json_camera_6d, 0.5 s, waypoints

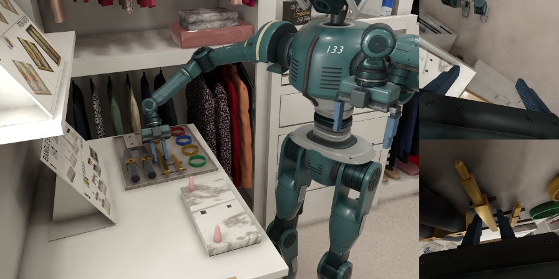R -185 71 1378, 24 95 -19, 94 -19 28, 30. L 344 -13 820, 4 89 46, 64 33 -69, 110. Base. Camera 710, -4 -89 -46
{"right": {"position": [-0.185, 0.071, 1.378], "rotation": [-0.229, 0.250, 0.941, 0.942, -0.185, 0.278], "gripper": 0.030}, "left": {"position": [0.344, -0.013, 0.820], "rotation": [0.764, -0.319, 0.561, 0.644, 0.328, -0.691], "gripper": 0.110}, "base": [0.000, 0.000, 0.000]}

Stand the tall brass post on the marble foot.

{"right": {"position": [-0.185, 0.071, 1.377], "rotation": [-0.229, 0.248, 0.941, 0.943, -0.184, 0.278], "gripper": 0.000}, "left": {"position": [0.344, -0.013, 0.820], "rotation": [0.764, -0.319, 0.561, 0.644, 0.328, -0.691], "gripper": 0.110}, "base": [0.000, 0.000, 0.000]}
